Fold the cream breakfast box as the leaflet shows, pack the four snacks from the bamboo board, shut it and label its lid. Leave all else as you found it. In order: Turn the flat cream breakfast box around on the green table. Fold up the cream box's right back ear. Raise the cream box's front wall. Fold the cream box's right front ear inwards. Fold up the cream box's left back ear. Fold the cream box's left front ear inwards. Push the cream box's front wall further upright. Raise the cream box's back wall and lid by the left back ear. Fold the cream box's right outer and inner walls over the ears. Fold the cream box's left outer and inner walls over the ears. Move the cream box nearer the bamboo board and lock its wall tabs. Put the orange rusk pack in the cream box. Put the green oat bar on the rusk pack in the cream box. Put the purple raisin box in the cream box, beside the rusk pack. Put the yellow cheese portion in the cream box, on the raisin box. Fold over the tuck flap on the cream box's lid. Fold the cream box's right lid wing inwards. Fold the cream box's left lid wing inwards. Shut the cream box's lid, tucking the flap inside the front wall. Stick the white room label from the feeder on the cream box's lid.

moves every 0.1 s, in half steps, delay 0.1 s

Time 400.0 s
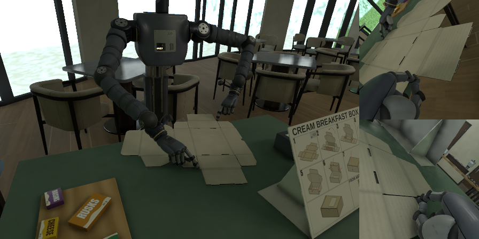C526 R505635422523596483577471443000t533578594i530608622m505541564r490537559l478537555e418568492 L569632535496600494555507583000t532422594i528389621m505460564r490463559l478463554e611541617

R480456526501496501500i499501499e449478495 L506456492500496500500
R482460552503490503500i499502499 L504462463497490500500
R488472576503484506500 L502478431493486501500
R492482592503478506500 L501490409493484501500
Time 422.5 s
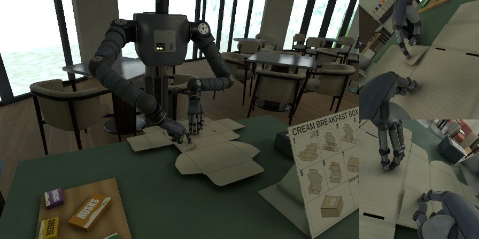C526 R499625444504600501599496515000t533578594i529611621m505541564r490537559l478537555e417557486 L520629490505599485504515599096t515512622i521396625m504395626r488393622l472395602e575593578

hold
Ri500499500 Lm500502500
hold
Lm500501500
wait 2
Ri499499501
hold
Ri499498501 Lm500500501
Ri499499500
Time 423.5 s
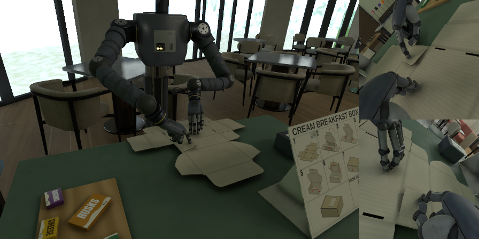C526 R500625444504600501599496515000t533578594i529610622m505541564r490537559l478537555e418557486 L520629490505599485504515599096t515512622i521396625m504395625r488393622l472395602e575593578

R497482503499504501500 L500508500
R491446511500510503500i500499500 L501494499t504495501m499500500
R481428523500520503500 L500480497497502500500m499500499
R472434534500528503500i501500500e422446501 L500470497496510498500m500499499
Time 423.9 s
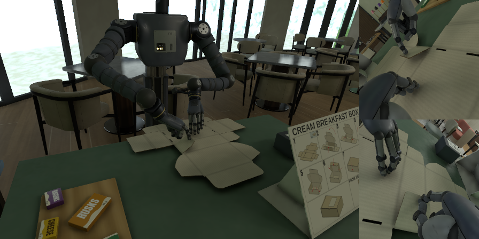C526 R498616446502600500600498507000t533578594i528609622m505541564r490537559l478537555e409552485 L520627490505599485504515599096t519509623i521396625m504395626r488393622l472395602e576593578

R463450542501532501500i500501500 L502472496499518499500t499501501
R458462546501536499500i500501500 L503478492502526496500t497503500
R455478552499536496500 L503488489503532494500t497503500
R456488559499536493500 L503496489503536494500t497502499
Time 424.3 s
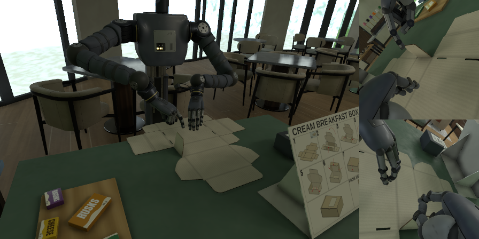C526 R489607455503600498598497482000t533578594i529610622m505541564r490537559l478537555e392543489 L520622488506599485523514596096t517510623i521396625m504394625r488393622l472395602e581588575

R457504572499532490500 L503498489504538496500
R459518583498530489500 L505498490504538496500t499501500
R462528592495528486500 L505498490503536497500
R463532596494528484500 L503500489502536496500
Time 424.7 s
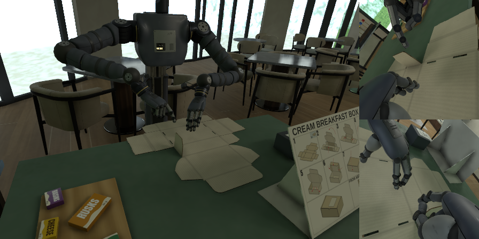C526 R480610472511599494591488460000t533578594i529610622m505541564r490537559l478537555e376547499 L521622486505599486549510587096t515512623i521396625m504394625r488393622l472395602e587580571

R464536597492526483500 L503500489503538494500
R467540598491524484500 L503500489504538496500
R472542596488520481500 L503500489504538496500
R479546592487516480500e467552579 L503500489503536494500
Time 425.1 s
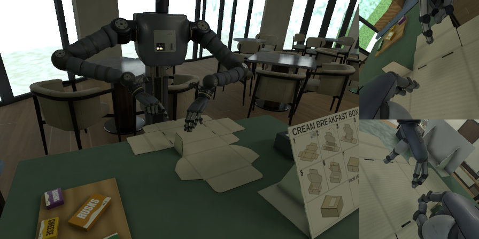C526 R473619496523596484579471446000t533578594i529610622m505541564r490537559l478537555e365558515 L522622483505599487574505567096t515512623i521396625m504394625r488393622l472395602e590573565

R483550588485512478500e475550577 L502500490503534494500
R489552583483508475500e482552578 L502502493504532496500
R494554579481504476500 L502504493504530496500
R497558576481502476500 L502512493503526497500e494486478
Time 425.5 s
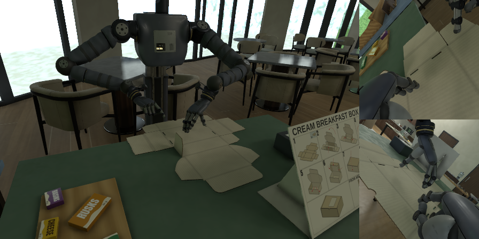C526 R471629510536589472570454445000t533578594i529610622m505541564r490537559l478537555e361569532 L522623482505599489586501551096t515512623i521396625m504394625r488393622l472395602e590569559

R500564571481502476500 L502520493501522499500
R505566555484502479500 L502530496501514499500
R510564537487500482500 L501534499500506497500
R515556513488498487500 L501534499
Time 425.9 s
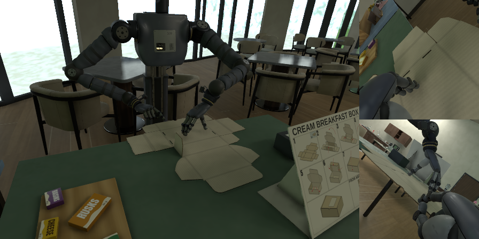C526 R472642522549579462561438451000t533578594i529610622m505541564r490537559l478537555e364580545 L522628481506599489591499541096t515512623i521396625m504394625r488393622l472395602e588569557

R520546492492500491500 L500532500500502500500
R522532474496500496500 L501528501i500498499
R521520467497500497500 L501530501i500497499
R512508475 Lm500498501
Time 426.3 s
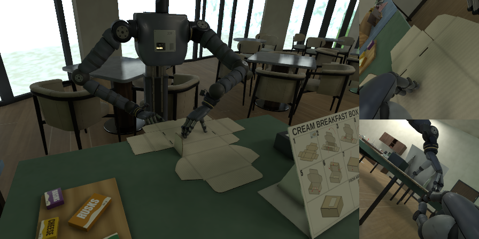C526 R477649519552574458558433454000t533578594i529610622m505541564r490537559l478537555e371586544 L522630480503599487592502540096t514513623i521397625m504395624r488393622l472395602e588570557

R503502489 Li500496498
Lm500497502
Lt501498501i500496499m500496502
R500500494 Li500495498
R501496489501496499500 Li500495498m500495502
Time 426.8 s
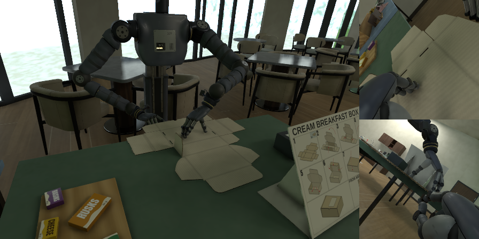C526 R477649518553574458558433454000t533578594i529610622m505541564r490537559l478537555e371586544 L522630480503599486592503540096t515513623i521395624m504396625r488393622l472395602e588570558

R501488483 Li500499500
R499480484501496501500 Lt501498501i500502501m500494501
R499472490e485482487
R499462490504498504500 Lt502497501m499493501
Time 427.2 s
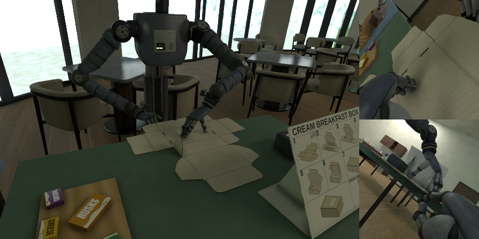C526 R477646516553574460560433456000t533578594i529609622m505541564r490537559l478537555e369583541 L522630480503599486592503540096t515513623i521393624m504396626r488393622l472395602e588570558

R501454489507500507500i500502499 Lm499493500
R504446483511502512500 Lm499493500
R507442480512502516500i500504498 Lm500493500
R510440475516500521500e494470454 Lm500493500
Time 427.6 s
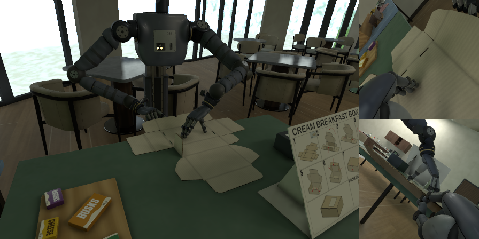C526 R477636514547580464564440452000t533578594i529605623m505541564r490537559l478537555e365578539 L522630480503599486592503540096t515512623i521394624m504394626r488393622l472395602e588570558

R511444471519498524500i500506498e503466432
R513452467521498526500i500507497e513466423
R514458462523498528500i500508497
R516464455523494531500i500508496
